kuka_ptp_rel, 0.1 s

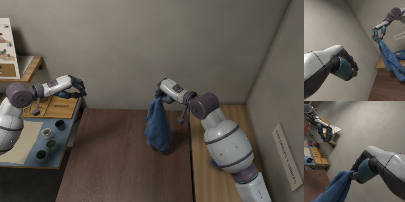R joints 67 65 -14 110 86 -49 -7, 757 -341 446, 48 33 -81, 66 46 59, 0, tips 21 43 154, 29 63 155, 7 59 153. L joints 89 33 -35 100 81 -58 -12, 813 15 443, 28 -49 -82, -42 71 -57, 0, tips 20 -52 152, 31 -65 155, 6 -63 154. Torso joints 421. Base. Camera 55 -253 1218, 66 -5 -75, -10 -100 -2

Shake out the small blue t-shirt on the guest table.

R: PTP_REL {A1 0.71, A2 -0.38, A3 -0.05, A4 0.30, A5 -0.54, A6 0.04, A7 0.75}
L: PTP_REL {A1 -0.51, A2 -0.02, A3 -0.12, A4 -0.17, A5 0.22, A6 -0.40, A7 2.12}
L: GRIP(26.2)
L: SET_thumb({thumb_x 0.0, thumb_y 14.9, thumb_z 0.0})
L: SET_index({index_x 0.1, index_y -16.2, index_z 1.1})
L: SET_middle({middle_x 0.0, middle_y -17.3, middle_z 2.1})
